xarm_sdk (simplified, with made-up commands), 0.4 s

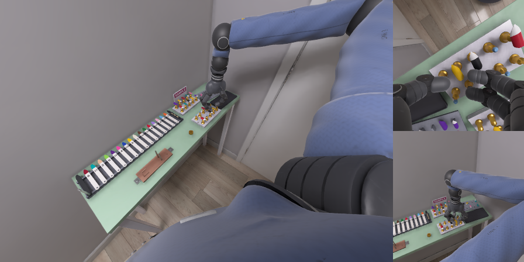R 649 -388 56, 2 2 -100, 15 99 2, 24, tips 0 -24 159, 15 23 161, -15 22 160. Base. Camera 125 -40 571, 58 -27 -77, -42 -91 0
arm.set_servo_cartesian([649.2, -388.3, 56.4, 178.9, 1.2, 171.1])
arm.set_gripper_position(135)
arm.move_thumb(0.0, -24.2, 158.6)
arm.move_index(15.2, 22.6, 160.5)
arm.move_middle(-15.2, 22.4, 160.2)
base.move(0.0, 0.0, 0.0)

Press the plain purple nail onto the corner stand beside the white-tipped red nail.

arm.set_servo_cartesian([696.8, -405.0, 63.6, 177.2, 0.3, 162.0])
arm.set_gripper_position(137)
arm.move_thumb(0.0, -24.5, 158.7)
arm.move_index(15.2, 22.9, 160.4)
arm.move_middle(-15.2, 22.7, 160.1)
